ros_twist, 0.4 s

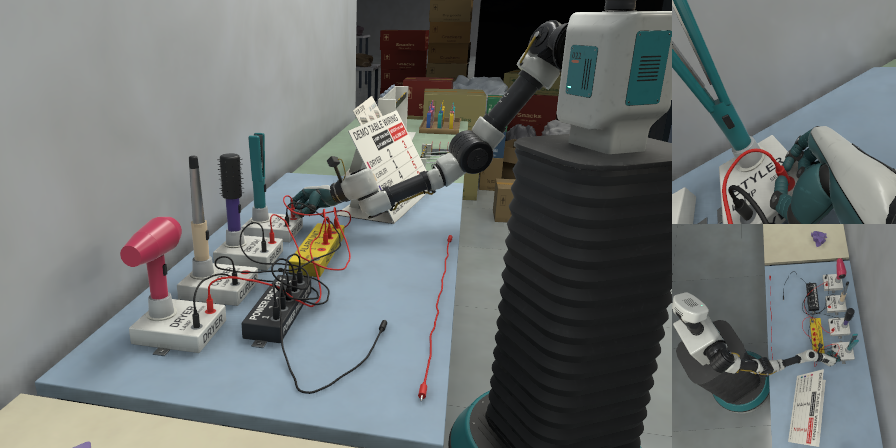R 648 -411 849, 80 11 -59, 17 -98 5, 2, tips 19 34 107, 18 57 108, 6 45 63, -10 43 56, -22 42 51. Base. Camera 994 1087 1379, -29 -90 -34, -95 30 0

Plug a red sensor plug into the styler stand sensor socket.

twist: {linear: {x: -0.002, y: 0.000, z: -0.005}, angular: {x: -0.05, y: 0.02, z: 0.00}}
gripper: {position: 0.000}
thumb: {thumb_x: 0.001, thumb_y: 0.012, thumb_z: -0.012}
index: {index_x: 0.002, index_y: -0.010, index_z: -0.009}
middle: {middle_x: 0.000, middle_y: 0.000, middle_z: 0.000}
ring: {ring_x: 0.000, ring_y: 0.000, ring_z: 0.000}
little: {little_x: 0.000, little_y: 0.000, little_z: 0.000}
cmd_vel: {linear: {x: 0.000, y: 0.000}, angular: {z: 0.000}}
